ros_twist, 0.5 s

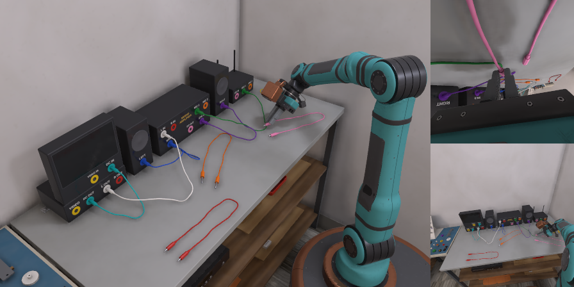R 572 -221 37, 29 65 -71, -91 41 1, 10. Camera -19 1035 955, 46 -66 -60, -83 -56 -2

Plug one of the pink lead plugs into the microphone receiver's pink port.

twist: {linear: {x: 0.083, y: -0.095, z: 0.106}, angular: {x: 0.00, y: 0.00, z: -1.06}}
gripper: {position: 0.000}
